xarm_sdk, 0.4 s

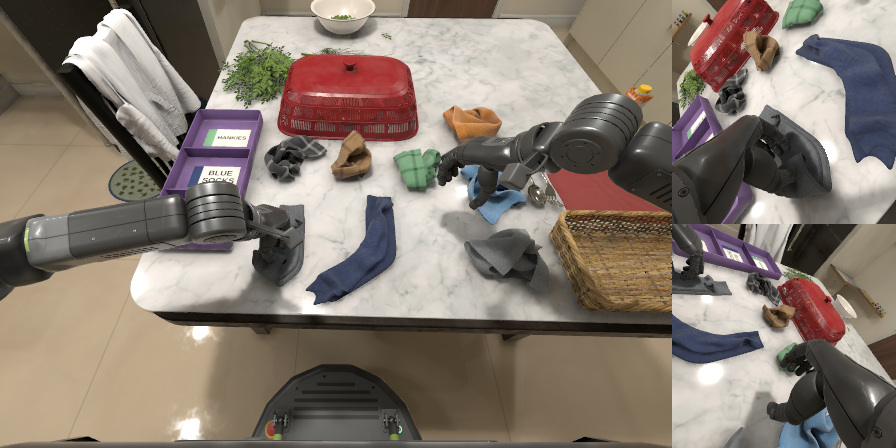R 463 -232 132, 0 0 -100, 82 57 0, 57, tips 15 11 124, 21 82 125, 4 83 125, -13 83 122, -27 85 109. L 392 122 29, -17 6 -98, -92 33 18, 24, tips 15 -27 125, 21 -66 125, 4 -67 125, -12 -67 121, -28 -68 110. Base. Head 0 52. Camera 107 -1 561, 55 0 -84, 0 -100 0
right.set_servo_cartesian([463.4, -231.6, 132.1, 180.0, 0.1, 125.0])
right.set_gripper_position(500)
right.move_thumb(14.6, 10.8, 124.4)
right.move_index(21.3, 81.8, 125.4)
right.move_middle(4.1, 82.8, 125.2)
right.move_ring(-12.5, 82.9, 121.6)
right.move_little(-27.4, 84.6, 109.2)
left.set_servo_cartesian([391.9, 122.0, 28.6, 169.4, -0.1, -109.8])
left.set_gripper_position(215)
left.move_thumb(14.8, -27.2, 124.5)
left.move_index(21.0, -66.5, 125.2)
left.move_middle(4.4, -66.5, 125.1)
left.move_ring(-12.3, -66.8, 121.4)
left.move_little(-27.9, -68.0, 109.6)
base.move(0.0, 0.0, 0.0)
head.move(0.0, 51.9)

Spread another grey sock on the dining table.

right.set_servo_cartesian([463.5, -231.8, 132.0, 180.0, 0.0, 125.0])
right.set_gripper_position(497)
right.move_thumb(14.6, 10.9, 124.4)
right.move_index(21.2, 81.9, 125.4)
right.move_middle(4.1, 83.0, 125.3)
right.move_ring(-12.5, 83.0, 121.6)
right.move_little(-27.8, 84.3, 109.1)
left.set_servo_cartesian([390.9, 122.5, 31.2, 176.6, -0.1, -109.8])
left.set_gripper_position(186)
left.move_thumb(14.8, -29.2, 124.5)
left.move_index(21.0, -64.5, 125.2)
left.move_middle(4.4, -64.5, 125.1)
left.move_ring(-12.3, -64.9, 121.4)
left.move_little(-27.8, -67.3, 109.6)
base.move(-0.2, 0.2, 0.0)
head.move(-0.1, 51.8)
